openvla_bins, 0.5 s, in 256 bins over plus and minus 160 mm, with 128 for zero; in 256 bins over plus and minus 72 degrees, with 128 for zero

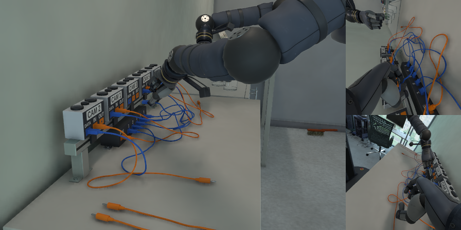R 135 -142 1268, 15 96 23, -32 27 -91, 16, tips 18 25 107, 17 69 107, 7 44 74, -10 40 66, -21 39 59. L -69 -31 1027, -66 66 36, -23 28 -93, 0, tips 17 -37 106, 19 -53 108, 6 -45 62, -10 -42 56, -22 -42 50. Base. Camera 397, 1 -95 -31

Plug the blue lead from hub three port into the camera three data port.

128 128 128 128 128 128 43 128 128 128 128 128 128 128 128 128 128 128 128 128 128 128 108 127 133 119 127 131 0 128 128 128 128 128 128 128 128 128 128 128 128 128 128 128 128 128 128
